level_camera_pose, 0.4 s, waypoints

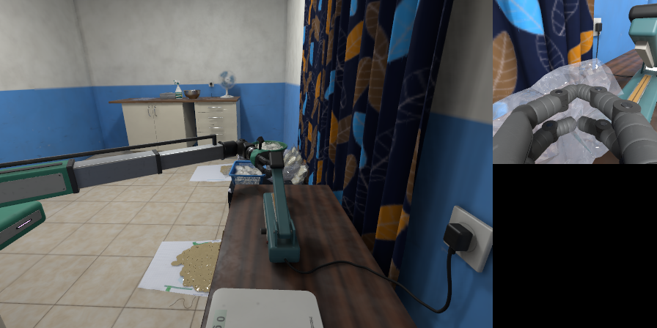R 124 334 887, 62 15 -77, -78 0 -62, 0, tips 18 -2 147, 18 7 148, -18 9 141, -18 -6 140. Camera 458, -1 33 94, 100 2 0
R531583472562515423422500438000t500500500i500500500m500500500r500500500

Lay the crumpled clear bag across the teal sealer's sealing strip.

R525581471528511405404499472000t500526484i500459472m500486494r500512494
